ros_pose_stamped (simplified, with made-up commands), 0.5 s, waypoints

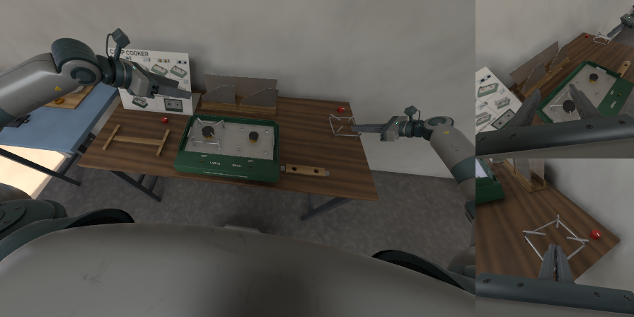R 717 -491 77, 49 58 -65, 76 -65 0, 5. L 576 269 324, 59 -50 -64, -64 -77 0, 69. Base. Head 8 60. Camera 122 8 691, 49 7 -87, 14 -99 0
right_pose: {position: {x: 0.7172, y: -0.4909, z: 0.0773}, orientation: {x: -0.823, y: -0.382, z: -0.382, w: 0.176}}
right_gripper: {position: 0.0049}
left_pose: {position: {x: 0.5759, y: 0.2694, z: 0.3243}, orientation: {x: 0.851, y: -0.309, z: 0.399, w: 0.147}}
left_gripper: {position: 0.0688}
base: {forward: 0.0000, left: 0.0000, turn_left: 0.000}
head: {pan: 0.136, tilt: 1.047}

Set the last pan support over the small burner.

right_pose: {position: {x: 0.6824, y: -0.3991, z: 0.1380}, orientation: {x: -0.822, y: -0.382, z: -0.385, w: 0.176}}
right_gripper: {position: 0.0000}
left_pose: {position: {x: 0.5753, y: 0.2698, z: 0.3245}, orientation: {x: 0.851, y: -0.308, z: 0.399, w: 0.147}}
base: {forward: 0.0000, left: 0.0003, turn_left: 0.000}
